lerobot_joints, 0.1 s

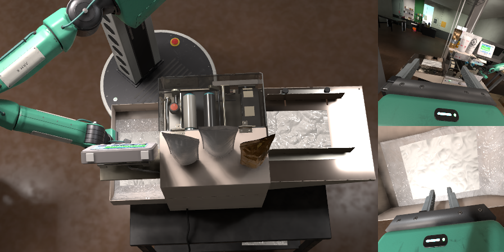R joints 66 96 -109 127 -115 38 -9, 328 -436 837, 20 20 -96, 72 -70 0, 31. L joints -27 51 44 138 -67 44 -27, 423 329 1209, 69 -72 -7, -72 -69 11, 110. Torso joints 695. Camera 955 -613 2668, -27 21 -94, 73 69 -5
{"right_j1.pos": 65.5, "right_j2.pos": 96.4, "right_j3.pos": -109.5, "right_j4.pos": 126.9, "right_j5.pos": -114.8, "right_j6.pos": 37.8, "right_j7.pos": -8.7, "right_grip.pos": 29, "left_j1.pos": -26.7, "left_j2.pos": 51.1, "left_j3.pos": 44.4, "left_j4.pos": 138.4, "left_j5.pos": -67.0, "left_j6.pos": 44.0, "left_j7.pos": -26.8, "left_grip.pos": 100, "t1.pos": 695.1}

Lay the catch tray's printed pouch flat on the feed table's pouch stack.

{"right_j1.pos": 65.0, "right_j2.pos": 95.1, "right_j3.pos": -109.7, "right_j4.pos": 124.9, "right_j5.pos": -114.5, "right_j6.pos": 36.7, "right_j7.pos": -9.2, "right_grip.pos": 29, "left_j1.pos": -26.7, "left_j2.pos": 51.0, "left_j3.pos": 44.4, "left_j4.pos": 138.4, "left_j5.pos": -67.0, "left_j6.pos": 44.0, "left_j7.pos": -26.8, "left_grip.pos": 100, "t1.pos": 695.1}
